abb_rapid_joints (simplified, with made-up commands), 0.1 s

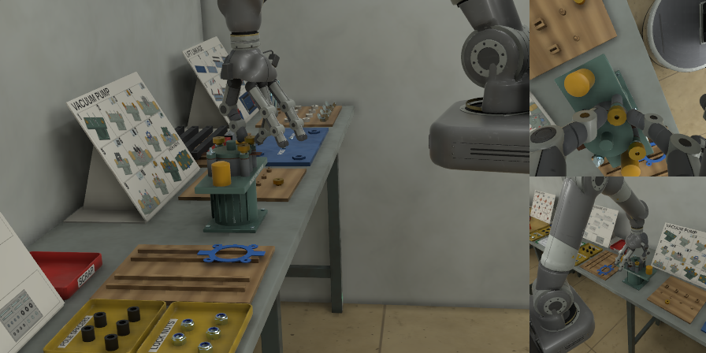R joints 11 22 30 110 -30 60 -154, 538 123 185, 0 0 -100, -96 28 0, 24, tips 0 -26 176, 30 108 169, 0 22 178, -30 109 169. Torso joints 724. Base. Camera -161 1557 541, 41 -87 -27, -91 -41 -6
MoveAbsJ [11.1,21.9,30.3,110.2,-30.3,60.4,-153.8], v10, fine, tool0;
g_MoveTo 24.4;
Set_thumb [0.0,-25.9,175.8];
Set_index [30.3,108.0,169.1];
Set_middle [0.0,21.8,178.0];
Set_ring [-30.3,108.5,169.0];
Set_torso [724.0];
Set_base [0.0,0.0,0.0];

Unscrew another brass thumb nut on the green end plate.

MoveAbsJ [8.6,21.3,27.3,110.1,-28.6,60.3,-139.0], v150, fine, tool0;
g_MoveTo 23.8;
Set_thumb [0.0,-25.6,175.5];
Set_index [30.3,107.8,169.1];
Set_middle [0.0,21.0,177.6];
Set_ring [-30.3,108.2,169.2];
Set_base [0.1,0.0,0.0];
